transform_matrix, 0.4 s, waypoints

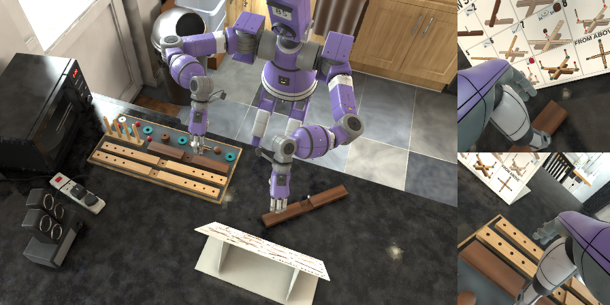R 520 -200 156, 0 0 -100, 98 18 0, 96, tips 15 -12 123, 24 105 124, 6 106 125, -10 40 66. L 647 133 118, -1 -4 -100, -93 -37 2, 62, tips 15 -8 124, 21 -85 126, 4 -85 125, -13 -86 122. Base. Camera 1300 202 1345, -53 -20 -82, -36 93 1
right matrix: -0.177 0.984 0.002 0.520 0.984 0.177 0.000 -0.200 0.000 0.002 -1.000 0.156; gripper: 0.096; thumb: 0.015 -0.012 0.123; index: 0.024 0.105 0.124; middle: 0.006 0.106 0.125; ring: -0.010 0.040 0.066
left matrix: 0.368 -0.930 -0.006 0.647 -0.929 -0.367 -0.044 0.133 0.039 0.022 -0.999 0.118; gripper: 0.062; thumb: 0.015 -0.008 0.124; index: 0.021 -0.085 0.126; middle: 0.004 -0.085 0.125; ring: -0.013 -0.086 0.122
base: 0.000 0.000 0.000

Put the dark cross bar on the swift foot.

right matrix: -0.177 0.984 0.010 0.520 0.984 0.177 0.004 -0.201 0.002 0.010 -1.000 0.157; index: 0.023 0.106 0.124; middle: 0.005 0.106 0.125
left matrix: 0.368 -0.930 -0.005 0.647 -0.929 -0.367 -0.044 0.133 0.040 0.021 -0.999 0.118; thumb: 0.015 -0.007 0.124; middle: 0.004 -0.086 0.125
base: 0.011 0.025 -0.139
